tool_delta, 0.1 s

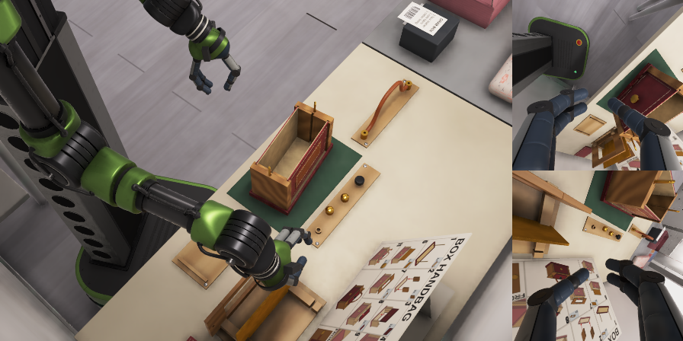R 46 1068 435, 47 71 52, 4 -60 80, 23, tips 0 -21 145, 12 20 147, -12 20 147. L -134 1060 852, 7 98 -20, 99 -9 -8, 28, tips 0 23 145, 12 -22 146, -12 -22 146. Base. Camera 2039, -4 86 50, 100 4 0

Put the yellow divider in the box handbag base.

R511467475516523464500t500500500i500500500m500500500 L500500500500500500501t500499500i500500500m500500500
